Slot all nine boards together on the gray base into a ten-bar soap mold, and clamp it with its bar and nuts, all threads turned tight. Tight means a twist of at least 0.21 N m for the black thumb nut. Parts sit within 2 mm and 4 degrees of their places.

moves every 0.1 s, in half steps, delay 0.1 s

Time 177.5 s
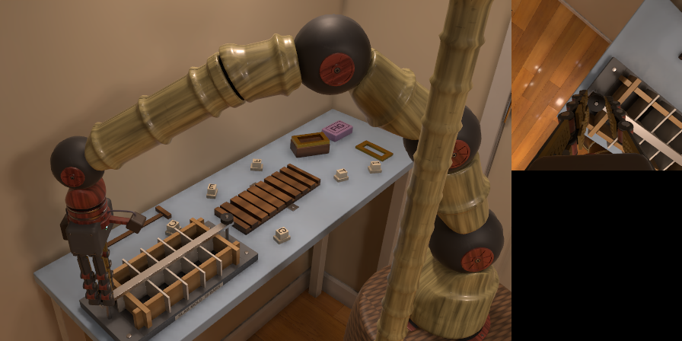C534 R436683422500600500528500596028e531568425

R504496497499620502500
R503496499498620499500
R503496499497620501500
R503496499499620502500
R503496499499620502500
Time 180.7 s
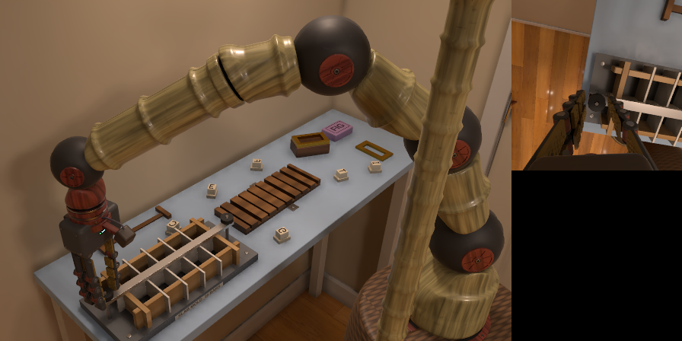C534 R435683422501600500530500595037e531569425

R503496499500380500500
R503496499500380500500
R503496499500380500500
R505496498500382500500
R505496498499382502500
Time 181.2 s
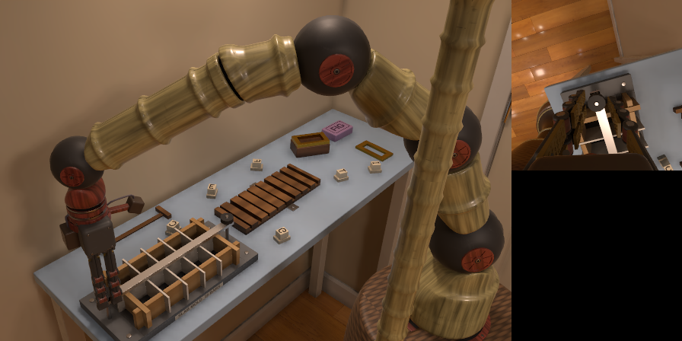C534 R435683422501600500429500570037e531569425

R503496499499380502500
R502496501500380500500
R501496498502380501500
R503498499502380501500
R504496497500380500500
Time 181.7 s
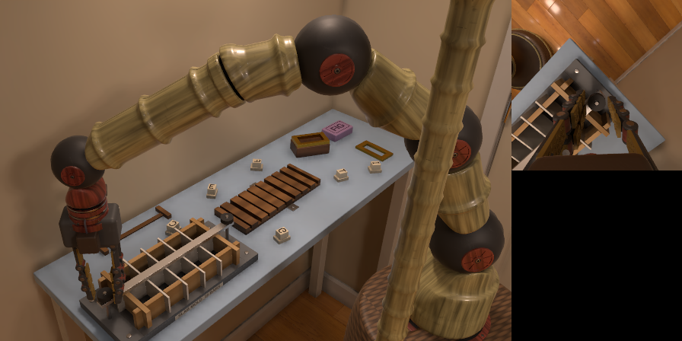C534 R435683422500600500405500469037e531569425

R503496499500382500500
R503496499500382500500
R504498500500388500500
R503496499500428500500
R503496499500472500500
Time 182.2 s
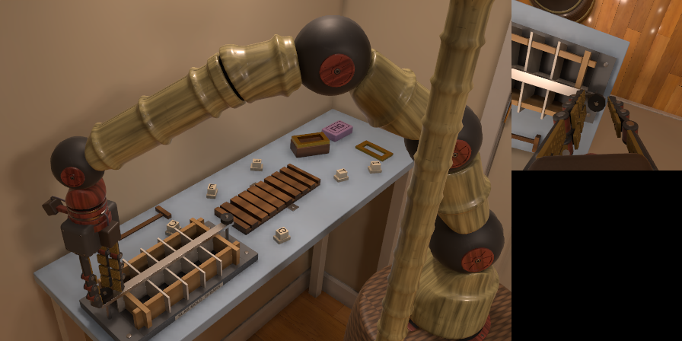C534 R436684422500600500477500403037e531569425

hold
hold
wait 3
R503498499
hold
hold
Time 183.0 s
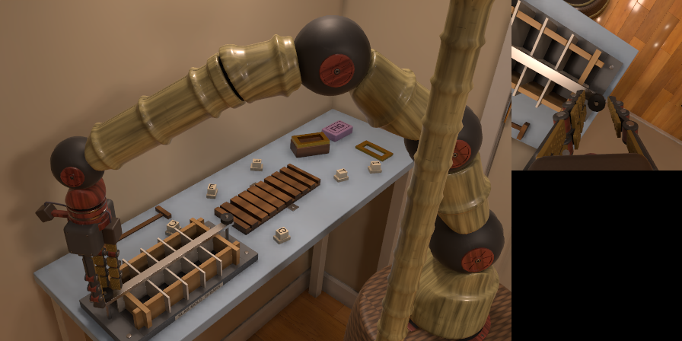C534 R435684422500600500482500402037e531569425

hold
R503496499500502500463
R503496499499504502500
R503496499499508502500
R504496500500516500500
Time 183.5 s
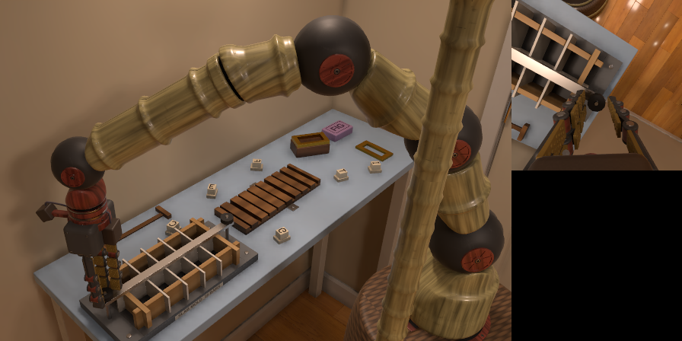C534 R435684422500600499479499402036e531569425

R503496499500554500500
R503496499500594500500
R503496499500616500500
R503496499500620500500
R503496499500620500500
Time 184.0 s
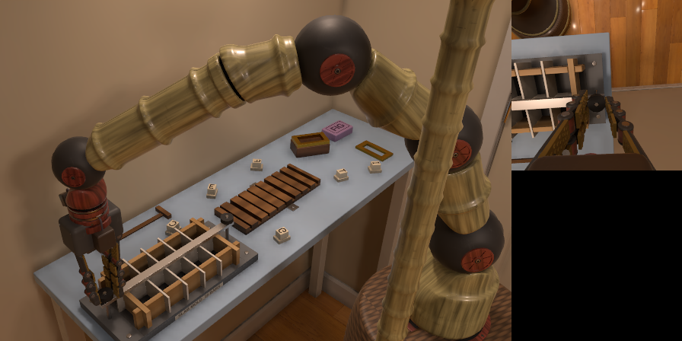C534 R435684422500600500415500447028e531569425

R503496499500620500500
R503496499500622500500
R504496500500622500500
R504496500500620500500
R504496500500620500500
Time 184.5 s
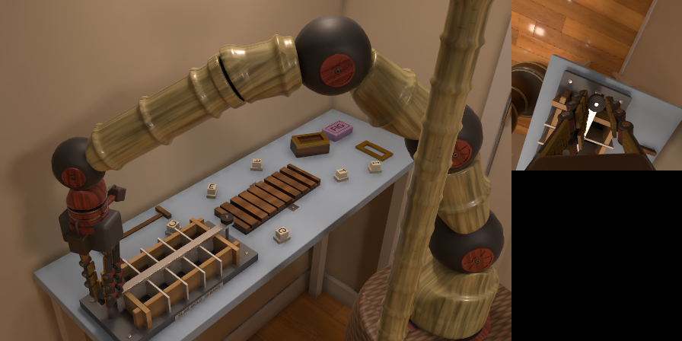C534 R435684422500600500414500551028e531569425

R504496500500620500500
R504496500500620500500
R505496498500620500500
R505496498500620500500
R505496498500622500500
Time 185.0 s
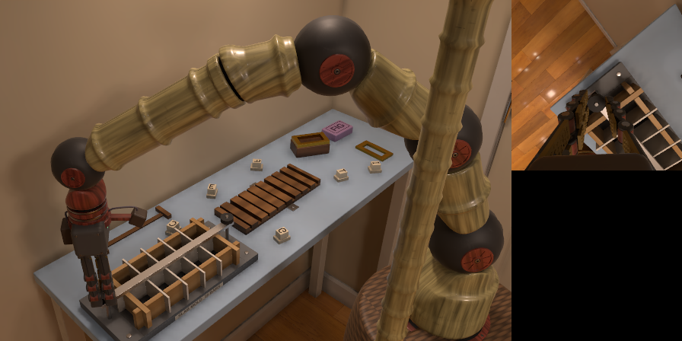C534 R435684422500600500506500600028e531569425

R504496497499622502500
R504496497499620502500
R504496497497620501500
R504496497498620499500
R504496497500620500500
